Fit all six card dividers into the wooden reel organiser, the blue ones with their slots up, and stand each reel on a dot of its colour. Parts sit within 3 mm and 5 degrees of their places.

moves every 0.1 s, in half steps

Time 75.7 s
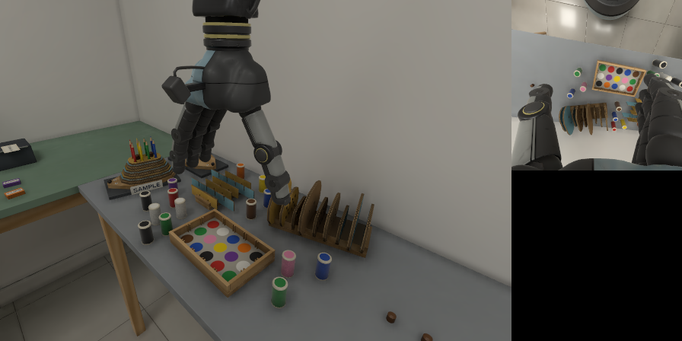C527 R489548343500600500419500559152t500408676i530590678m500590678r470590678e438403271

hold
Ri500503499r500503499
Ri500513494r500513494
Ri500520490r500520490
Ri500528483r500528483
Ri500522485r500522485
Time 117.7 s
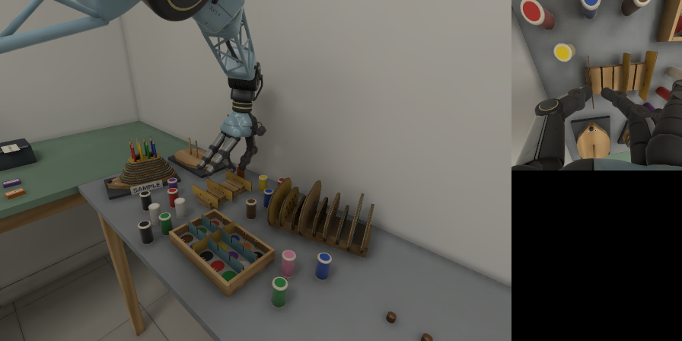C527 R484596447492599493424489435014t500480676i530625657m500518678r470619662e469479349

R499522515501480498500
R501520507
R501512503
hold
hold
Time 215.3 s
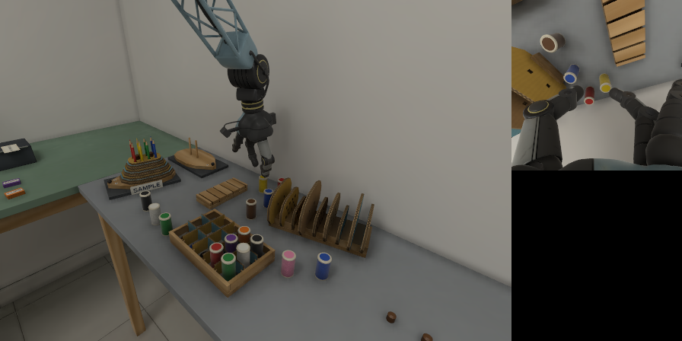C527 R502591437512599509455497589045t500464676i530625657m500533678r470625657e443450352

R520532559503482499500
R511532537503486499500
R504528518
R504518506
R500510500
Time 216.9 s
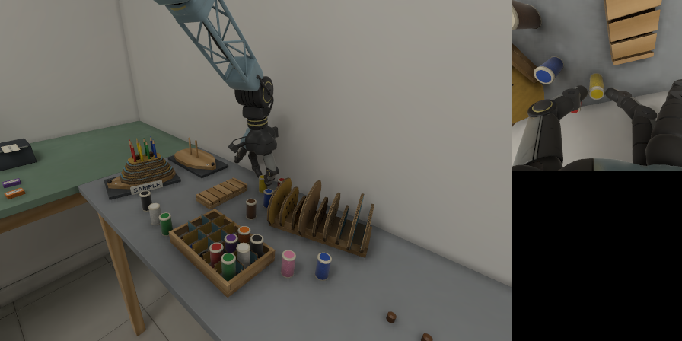C527 R505604443511599511448497586030t500472676i530625657m500525678r470625657e449465357

Rt500505500m500495500
Rt500501500m500499500
Rt500503499i500499501m500494498r500498501
Rt500505498i500495504m500490496r500495505
Rt500507497i500491508m500488495r500493506
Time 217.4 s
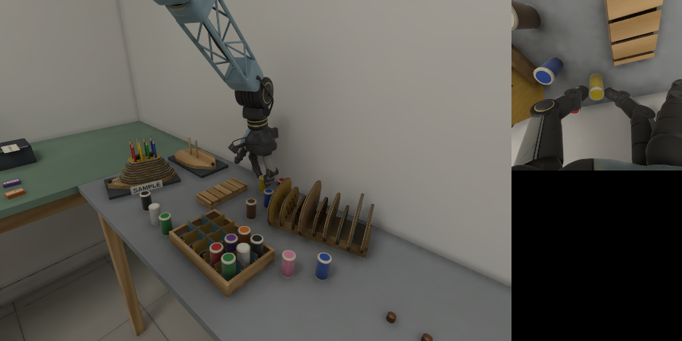C527 R505604443512599511448496586026t500474676i530624657m500524678r470623658e449465357

Rm500489496r500492506
R500498500t500508498i500492506m500488497r500492506
R500488500i500492506m500489497r500492506
R500474500500502500500i500492506r500492505
R497458496500508500500i500492505r500492505
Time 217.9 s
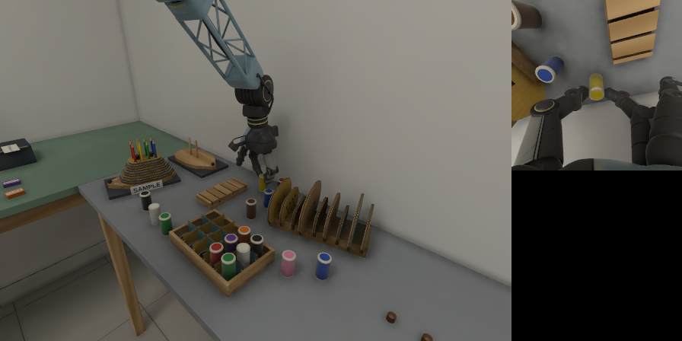C527 R505601443512599511449496586025t500474676i530611668m500523678r470611668e449463356

R495446488500516500500i500496503m500488496r500492505e473462496
R489436472500526500500r500492505
R480432454500532500500i500498501r500492505
R473440433499536502500i500500499r500494503
R466454416499536502500
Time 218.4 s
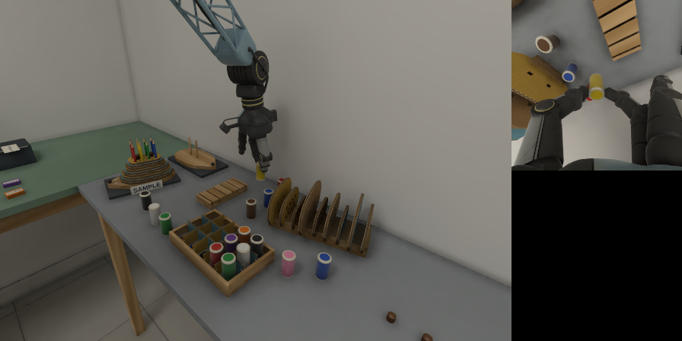C527 R501587435514599509469496595025t500474676i530603674m500523678r470599675e440448352

R463472403497534501500
R461484400498534499500r500497501
R461494400497536501500
R461498400497536501500
R461500400497534501500
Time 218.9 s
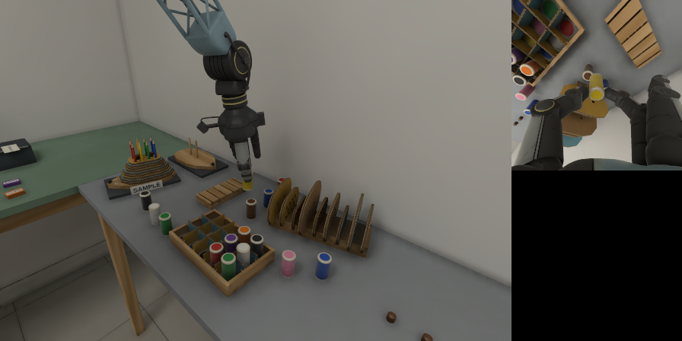C527 R492582410516599504500496600025t500474676i530602674m500523678r470595676e429432344

R460500397497534501500
R461500400499534502500e457462479
R462502402499536502500e458466481
R464502411497536501500e463472484
R469504419497534501500e469478487
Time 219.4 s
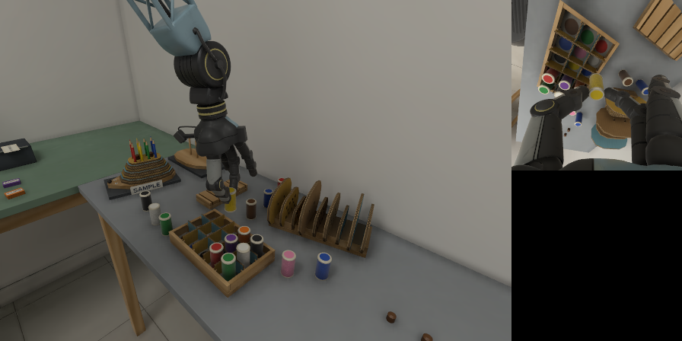C527 R483582387516599500527496596025t500474676i530602674m500523678r470595676e419422338

R475504434498532499500e472486493
R479506449498530499500e479492498
R487506469497520501500e488498501
R494508481e496502503
R498506490e499502502
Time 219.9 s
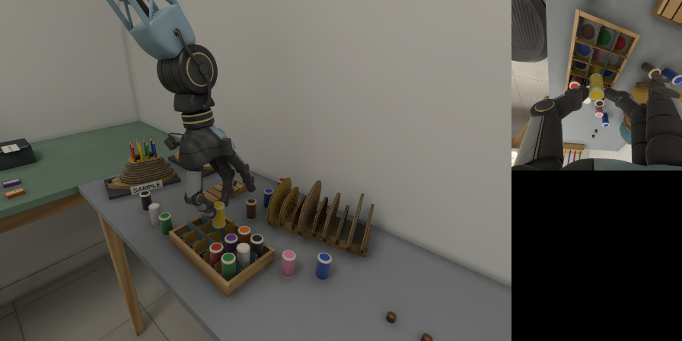C527 R478584373515599495549497587025t500474676i530602674m500523678r470595676e415420337

Re499500502
hold
hold
hold
R502514501
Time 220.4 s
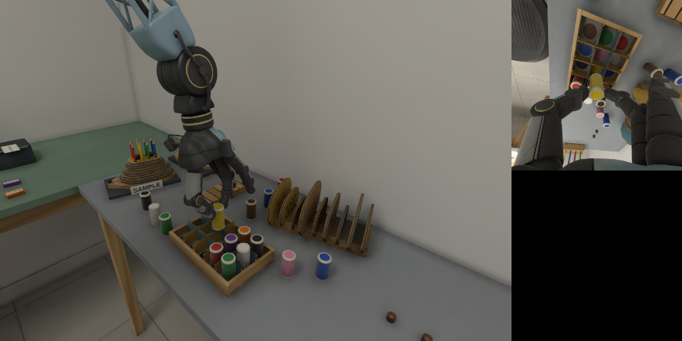C527 R477584373515599495549497587025t500474676i530602674m500523678r470595676e415420337

R502532501498500499500
R502550501
R500556500498500499500
R500552500
R500544500
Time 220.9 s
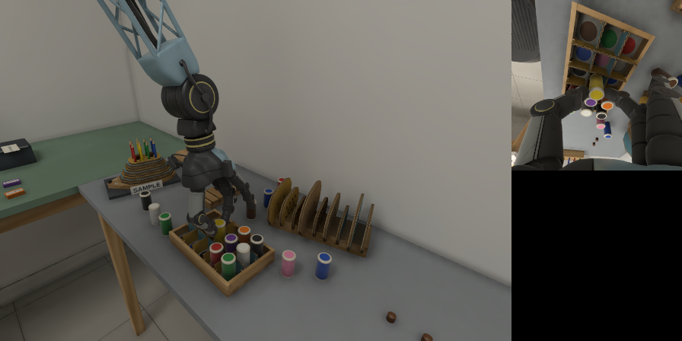C527 R478597373515599493549498587025t500474676i530602674m500523678r470595676e418427344

R500532500
R500520500
R500510500
R498504499
hold
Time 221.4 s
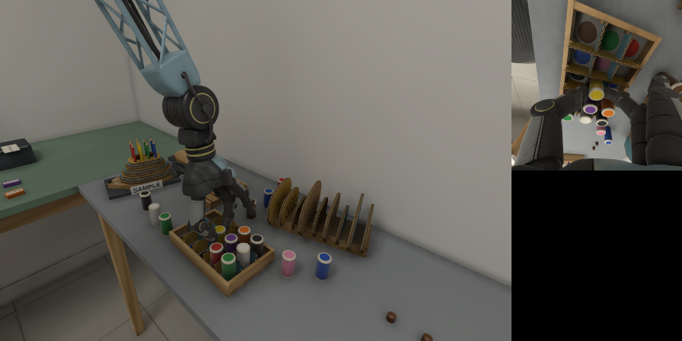C527 R478600373516599494549498587025t500475676i530602674m500523678r470595676e420431347

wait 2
Rt500504499i500503498m500494499
Rt500501500i500501500m500499500
Rt500499500m500501500
Rt500499500
Rt500499500m500501500
Rt500498500m500501500r500502499
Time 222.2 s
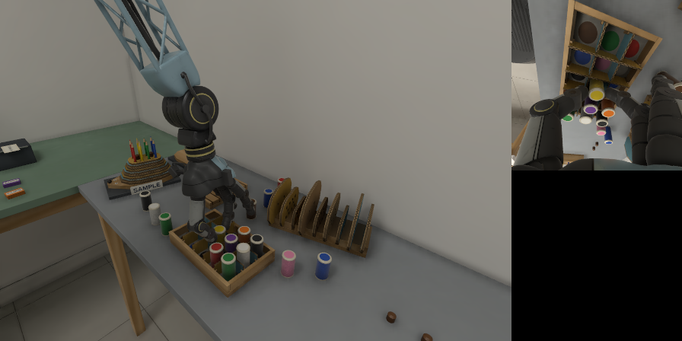C527 R478600373516599494549498587028t500473676i530602674m500525678r470595676e420431347

Rt500494500i500505497m500505500r500507497
Rt500491500i500513491m500509500r500516491
Rt500493500i500515489r500519489
Ri500510493m500505500r500516489
Ri500511491r500514490
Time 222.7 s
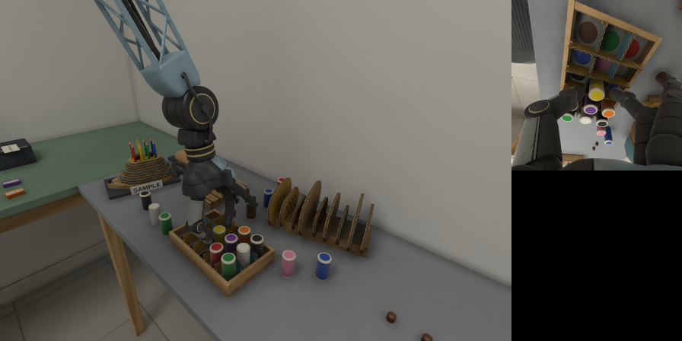C527 R478601373516599494549498587045t500465676i530616664m500533678r470614665e420431347

Ri500508493r500510492
R500490500
R497474501i500505496r500502498
R483466512r500502498
R458474530
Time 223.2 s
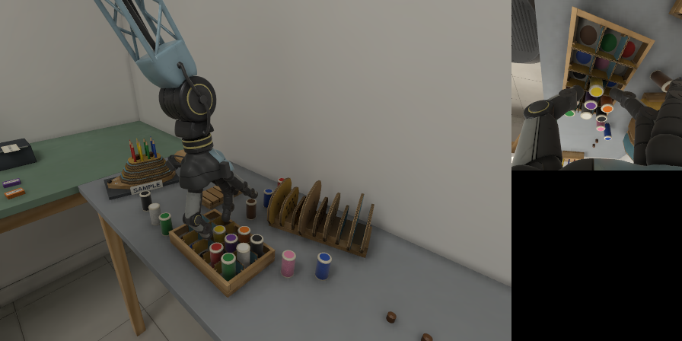C527 R475596374515599494549498587046t500464676i530623658m500534678r470622659e418428345

R433486549i500502498r500503497
R416494561
R409498566r500504497
R404500571e420512521
R404500571502498501500r500502498e424514518
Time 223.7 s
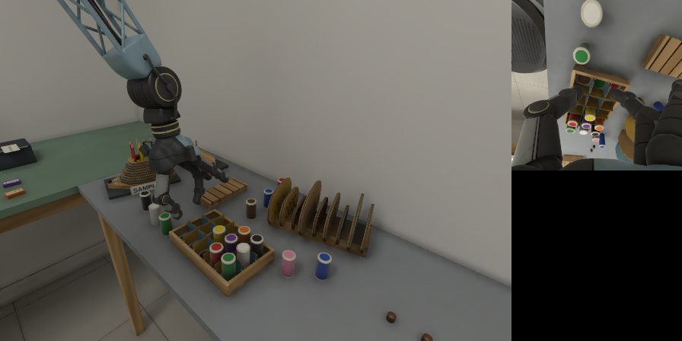C527 R456595388516599494549498587046t500464676i530624657m500534678r470624658e400429349

R405498569
R405498569
R405502569
R408502568502500501500
R415502563
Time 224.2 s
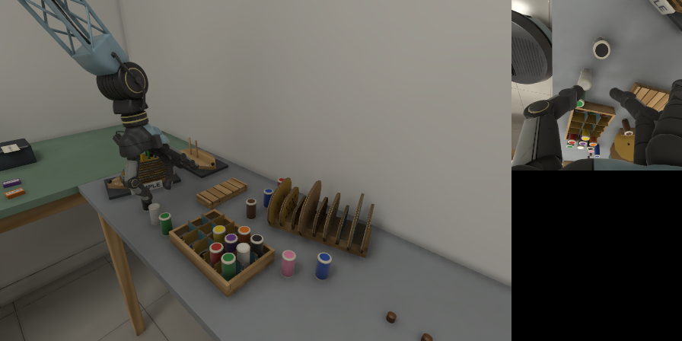C527 R430595407515599495549497587046t500464676i530624657m500534678r470625657e382433353

R427504553
R440506544
R458510530
R475512519
R489510508
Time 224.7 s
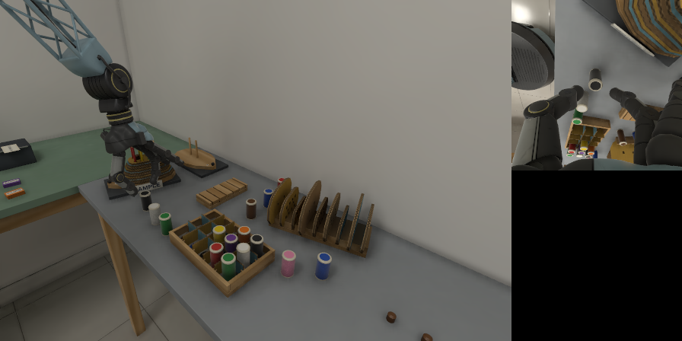C527 R418597416515599495549497587046t500464676i530624657m500534678r470625657e374438355

hold
hold
hold
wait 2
R502512496t500504500m500496500
R503524495t500506500m500495500
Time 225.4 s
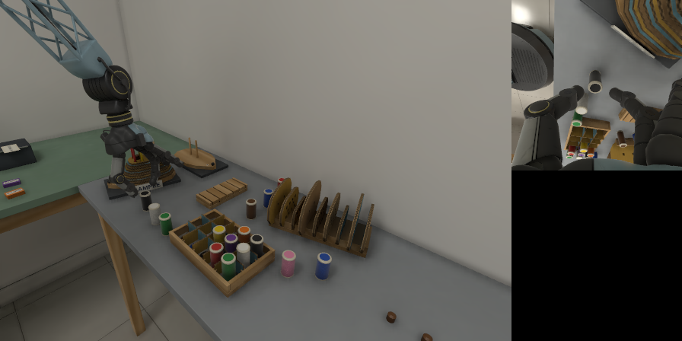C527 R418599416515599495548497587043t500466676i530625657m500532678r470625657e374439356

R501530494m500495500
R502526496t500506500m500495500
R501518498t500506500m500495500
R503512499t500506500m500495500
R500504500t500506500m500495500
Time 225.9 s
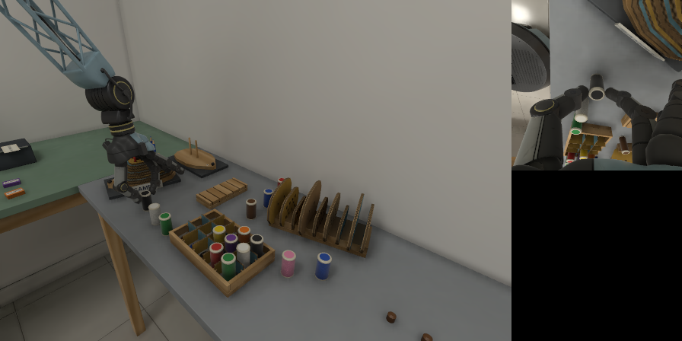C527 R418604415515599495549497587028t500474676i530625657m500525678r470625657e375442358

Rt500502500m500495500
Rt500502499i500499501m500496499r500499501
Rt500505498i500495504m500491497r500495504
Rt500508497i500493506m500488495r500493506
Ri500492506r500492506
Rt500509497i500492506m500488496r500492506
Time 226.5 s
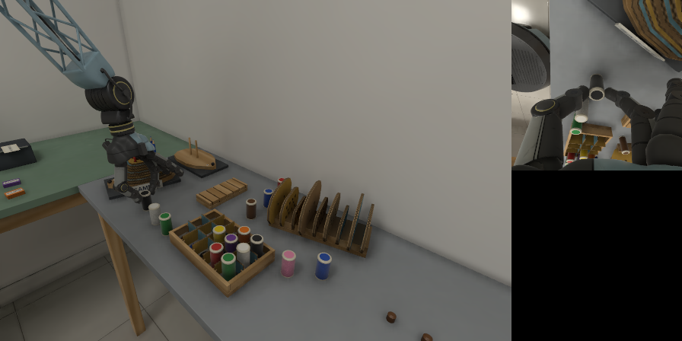C527 R418604415515599495549497587025t500475676i530619661m500523678r470620661e375442358

R500498500i500492506r500492506
R501488498i500492505r500492505
R501474498500498500500i500492505r500492505e491482487
R504454496500494500500i500492505r500492505
R512440490500490500500i500492505r500492505
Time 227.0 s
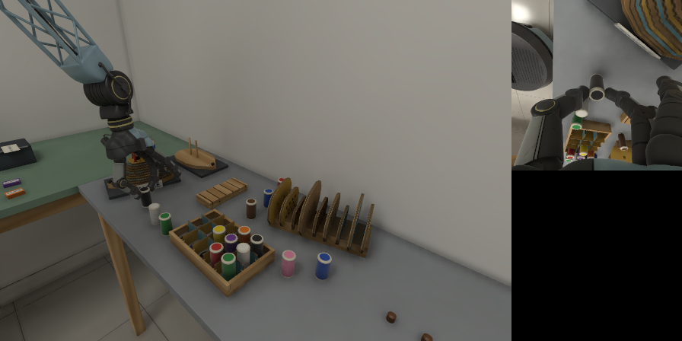C527 R418599415515599495547497588024t500476676i530606670m500523678r470606670e374439356

R527430473500486500500i500492505r500492505
R545430455500482500500i500493504r500493504
R562442439500480500500
R574460428500480500500
R581478422500482500500
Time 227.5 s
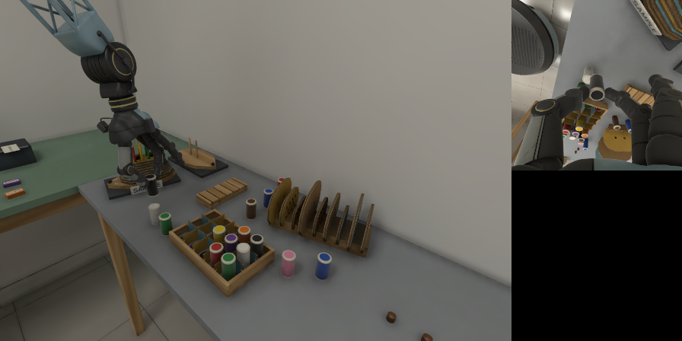C527 R430584403516599499533496594024t500476676i530597676m500523678r470598676e384424344

R585488420498482499500
R585494420498482499500
R583498419498482499500
R584500417498482499500
R583500419498482499500
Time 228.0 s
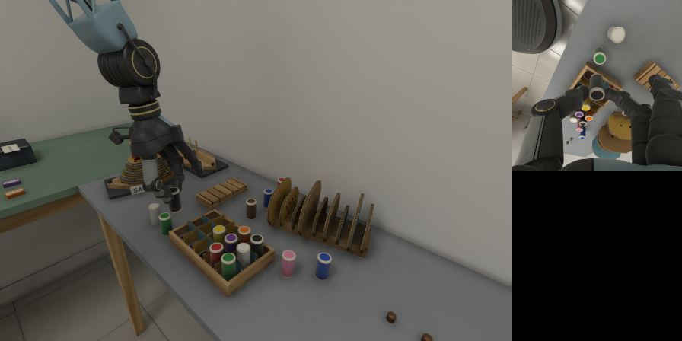C527 R452582383516599501517497599024t500476676i530597676m500523678r470597676e401416335

R578502425499480502500
R570502432500482500500
R560504443500482500500
R545504455500484500500
R530506470500488500500
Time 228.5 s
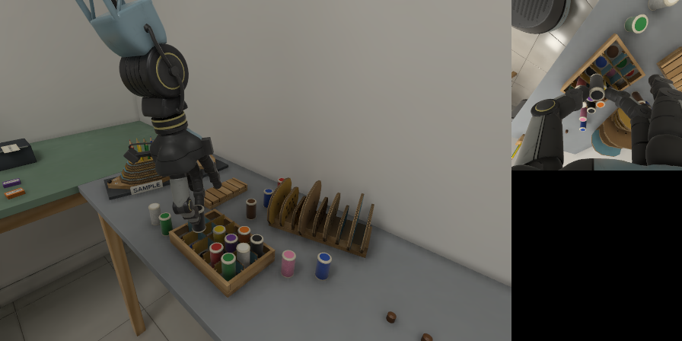C527 R467583368516599503502497600024t500476676i530597676m500523678r470597676e419412326

R518508482
R507506495
hold
hold
hold
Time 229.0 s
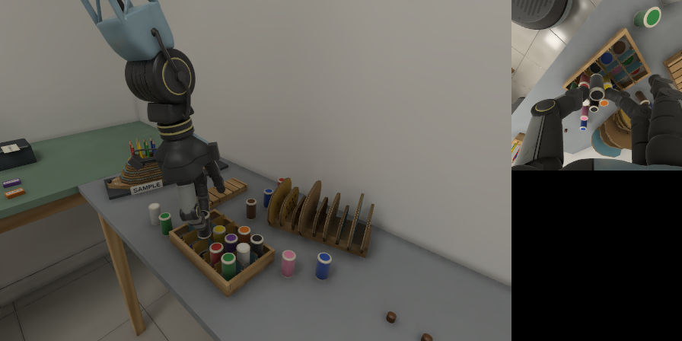C527 R470584365515599504498497600024t500476676i530597676m500523678r470597676e422413326

R500500500
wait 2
R500512500
R500524500
R500536500498500499500
R502542501
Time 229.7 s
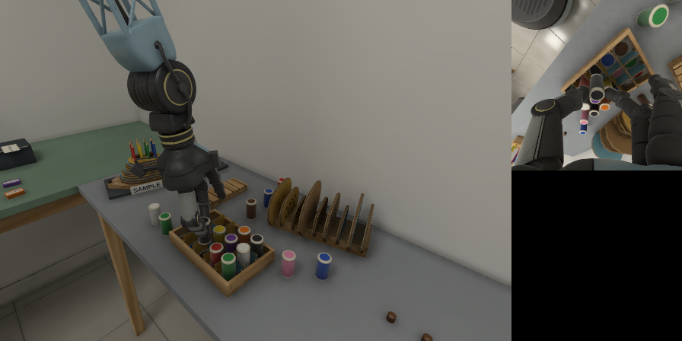C527 R470589365516599503498497600024t500476676i530597676m500523678r470597676e423415329

R499546502
R500546500
R500538500
R500530500
R500522500
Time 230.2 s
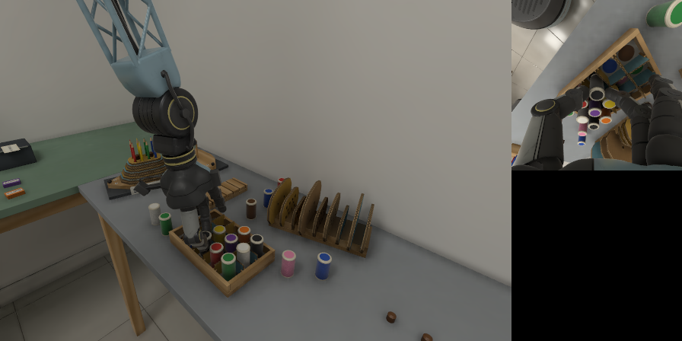C527 R470599365516599503498497600024t500476676i530597676m500523678r470597676e427423336

R499514497
R498506499
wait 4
Rt500504499m500494498
Rt500499500m500499500
Rm500501500
Rt500499500
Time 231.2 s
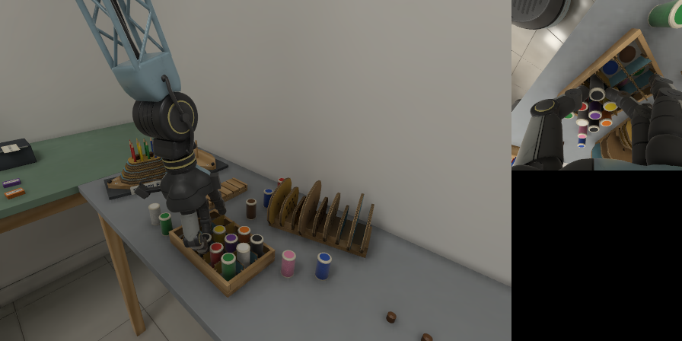C527 R470601365516599503498497600027t500475676i530597676m500524678r470597676e428424337

Rt500499500m500501500
Rt500499500m500501500
Rt500494500i500502499m500505500r500502499
Rt500489500i500514492m500508500r500514492
Rt500487500i500520487r500517490
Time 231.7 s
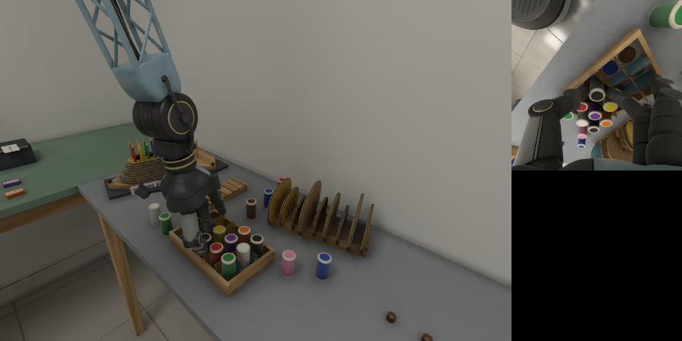C527 R470601365516599503498497600036t500470676i530601674m500529678r470601674e428424337

Rt500491500i500520487r500516490
Rt500498500i500514490r500513491
Ri500509493r500509492
R500490500t500502500
R500474500i500502498r500505496
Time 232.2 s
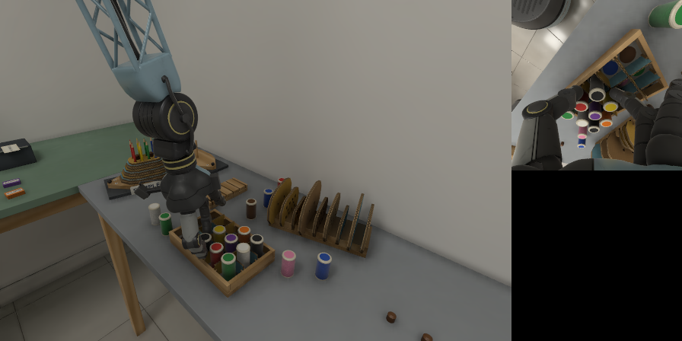C527 R470601365516599503498497600047t500463676i530622659m500533678r470618663e428424337

R504456500499492502500r500503497
R510446498499480506500i500502498e513462448
R525442495498470508500r500505496e530462435
R545442491498464508500r500509492e544466430
R563450491497462510500e555478434
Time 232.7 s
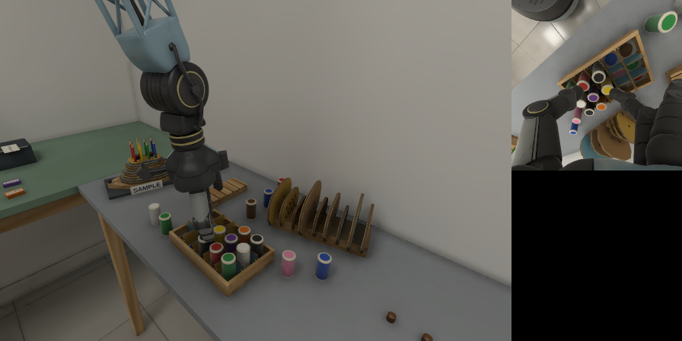C527 R473589365512599504483498599046t500464676i530622659m500534678r470618663e431415324

R579464490497462510500i500503497r500505496e564494447
R589482488497464510500r500503497e574508459
R591492488497464510500e581518464
R591498488497464510500r500501499
R593500488496462509500
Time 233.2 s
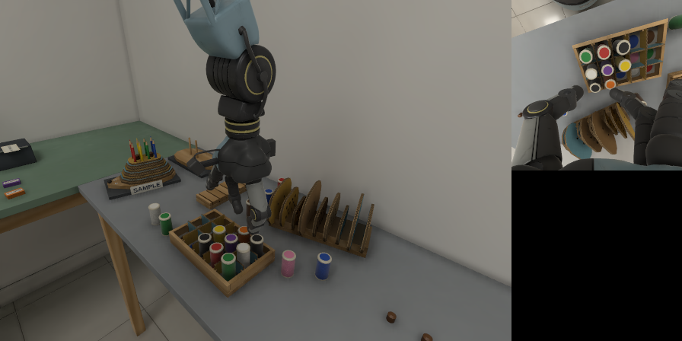C527 R493582362502600504452497588046t500464676i530622659m500534678r470625657e449417313

R593500488495462506500
R591500488495464506500
R590502489495464506500
R591504488495464506500
R588510490493462505500
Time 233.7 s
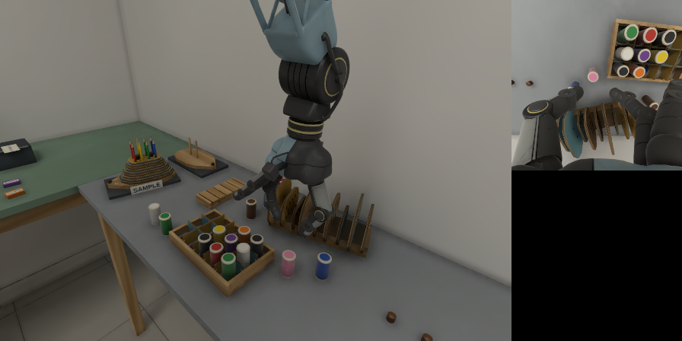C527 R519583359494600498424497565046t500464676i530622659m500534678r470625657e467426308

R583520490493464505500
R570532495493464505500
R555544494492464503500
R535546497493462501500
R518544500493464501500
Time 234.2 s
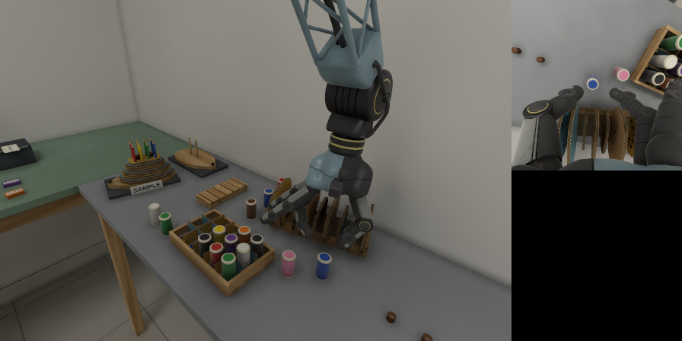C527 R535591357492599489407496537046t500464676i530622659m500534678r470625657e480440309

R511538501495474502500e513534524
R504530500497486501500e506522519
R500518500498496499500e502512510
hold
hold
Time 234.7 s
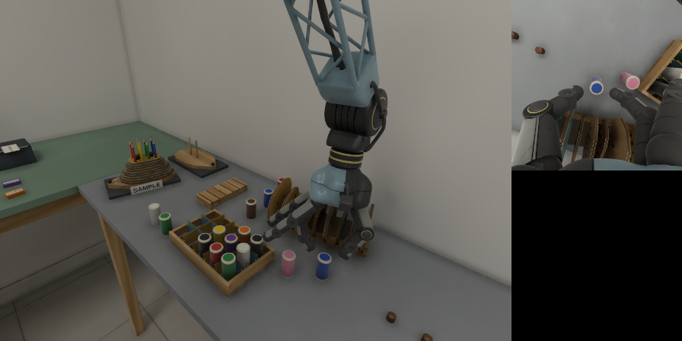C527 R536597357492599485403496525046t500464676i530622659m500534678r470625657e482446312

R499500502
hold
hold
hold
R498512499t500503500i500503497m500496500
R499522497t500505500m500495500
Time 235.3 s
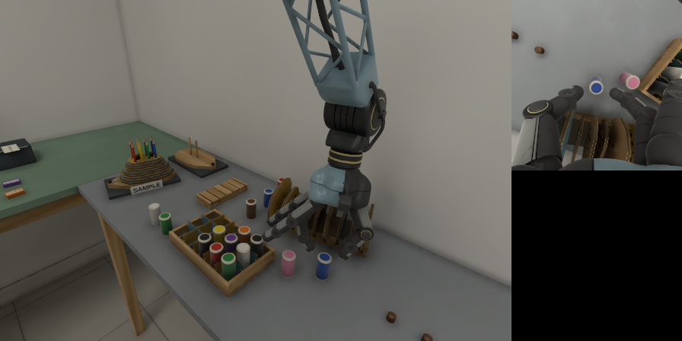C527 R536598357493599485403496525045t500464676i530622659m500533678r470625657e482446312

R501530498m500495500
R502526501t500505500i500503497m500495500
R500518500t500505500m500495500
R500510500m500495500
R498504499t500504500m500495500
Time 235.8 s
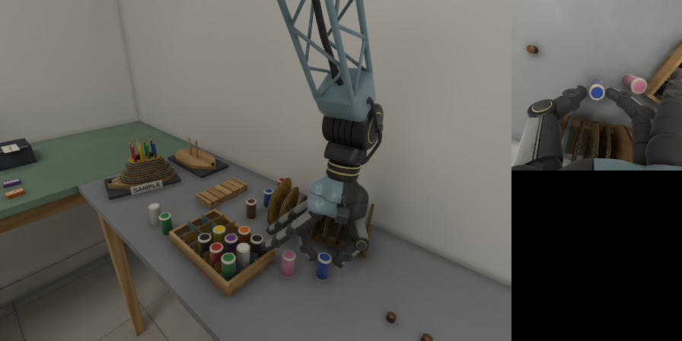C527 R536604357492599485403496525030t500471676i530621660m500525678r470625657e484450314

R500502500t500504500m500495500
Rt500504500m500495500
R500500500t500501500m500497499r500499501
Rt500504499i500501499m500492497r500495504
Rt500507497i500496503m500488495r500493506
